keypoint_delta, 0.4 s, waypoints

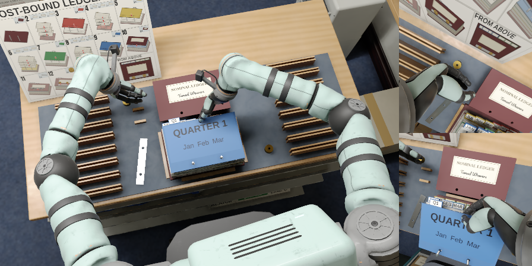R 13 1029 387, -44 50 -75, 4 84 54, 0, tips 16 47 96, 17 55 106, 3 53 106. L -163 1051 478, 85 53 -3, 53 -85 -2, 13, tips 13 -27 105, 17 -52 105, 4 -53 106. Base. Camera 1132, 1 95 33, 100 -1 0

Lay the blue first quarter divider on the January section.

R500500500500491495501508506t498481506i501501499m501497499 L500500500502496500497504500t500501500i500500500m500500500 B500500500
